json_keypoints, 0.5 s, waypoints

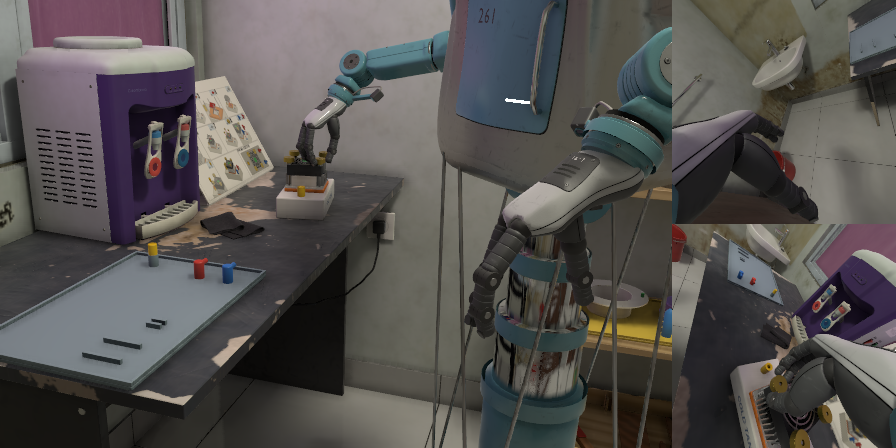R 121 -615 840, -1 0 -100, 100 7 -1, 26, tips 15 27 124, 24 68 125, 7 67 125. L 350 340 921, 0 0 -100, -100 0 0, 96, tips 15 12 123, 21 -106 124, 4 -106 125. Base. Camera 740 742 1163, -42 -86 -31, -90 43 2
{"right": {"points": [122.1, -615.8, 960.2, 98.4, -616.9, 840.4, 143.9, -613.8, 840.0], "thumb": [15.3, 26.6, 124.3], "index": [23.9, 67.5, 125.0], "middle": [6.6, 67.0, 125.1]}, "left": {"points": [350.1, 340.2, 1041.1, 292.1, 340.2, 921.1, 408.1, 340.1, 921.1], "thumb": [15.2, 12.0, 123.1], "index": [21.2, -105.6, 124.3], "middle": [4.1, -106.2, 125.3]}, "base": [0.0, 0.0, 0.000]}

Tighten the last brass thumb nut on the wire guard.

{"right": {"points": [123.3, -615.6, 961.4, 112.9, -635.6, 841.4, 132.9, -595.2, 841.4], "thumb": [14.9, 27.4, 124.3], "index": [23.9, 67.6, 125.0], "middle": [6.8, 67.0, 125.2]}, "left": {"points": [350.3, 340.0, 1041.3, 292.3, 340.0, 921.3, 408.3, 340.0, 921.3]}, "base": [0.2, 0.0, 0.000]}
